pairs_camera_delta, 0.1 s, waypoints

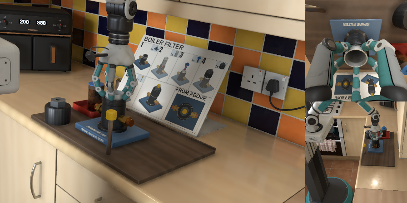R -114 -27 1134, -11 95 30, 15 -28 95, 54, tips 0 -34 147, 32 -10 147, 20 28 146, -21 30 147, -34 -11 147. Base. Camera 477, 11 -95 -30

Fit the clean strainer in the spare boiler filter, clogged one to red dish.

position x=+0 y=+1 z=+0 rotation rx=-0.1 ry=-0.4 rz=+0.0 grip=+18 thumb thumb_x=+0 thumb_y=-9 thumb_z=+0 index index_x=+12 index_y=-4 index_z=+0 middle middle_x=+6 middle_y=+7 middle_z=+0 ring ring_x=-5 ring_y=+7 ring_z=+0 little little_x=-8 little_y=-3 little_z=+0 | base forward=+0 left=+0 turn_left=+0.0
